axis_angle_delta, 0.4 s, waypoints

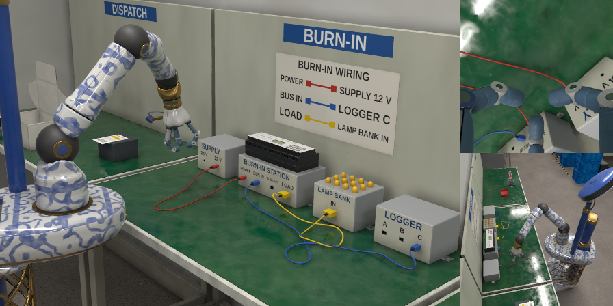R 463 338 937, 20 6 -98, 82 54 20, 30, tips 0 -23 132, 20 12 133, -20 11 133. Base. Camera 52 -1680 1572, 26 92 -30, 96 -27 0

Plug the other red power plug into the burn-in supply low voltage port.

position: -0.6 -0.3 0.5; rotation: -0.42 0.90 -0.13 0.6; gripper: 3.1; thumb: 0.0 0.0 0.0; index: 0.0 0.0 0.0; middle: 0.1 0.0 0.0
base: 0.0 0.0 0.0
